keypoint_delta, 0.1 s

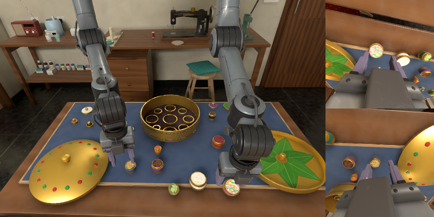R -146 513 404, 0 100 0, -98 0 -19, 50. L 188 523 327, 0 99 16, -100 0 4, 62. Base. Camera 596, -2 60 80, 100 3 0

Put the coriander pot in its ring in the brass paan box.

R516512510499500502500500498 L509504495500500506500500506 B500500500
